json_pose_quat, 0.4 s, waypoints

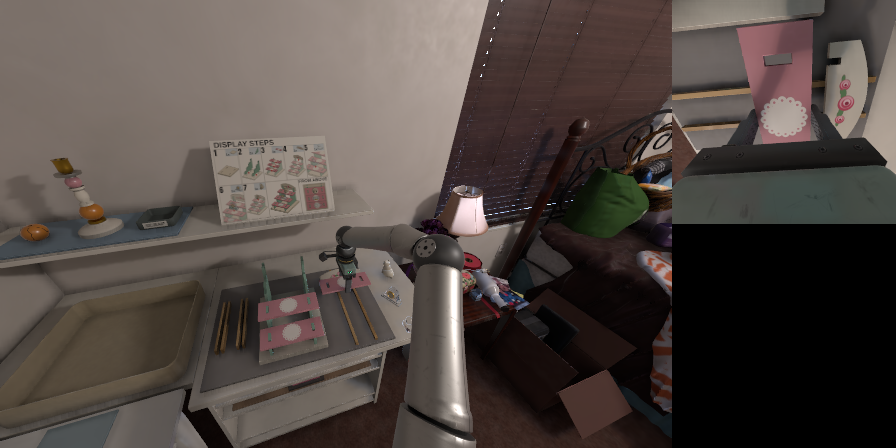R 642 -95 82, 1 1 -100, 100 -2 1, 69. Camera 19 125 744, 83 -24 -51, -28 -96 0
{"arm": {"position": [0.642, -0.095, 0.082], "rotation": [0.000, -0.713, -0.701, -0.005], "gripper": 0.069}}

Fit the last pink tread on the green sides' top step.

{"arm": {"position": [0.623, -0.048, 0.173], "rotation": [0.008, -0.713, -0.701, -0.010], "gripper": 0.059}}
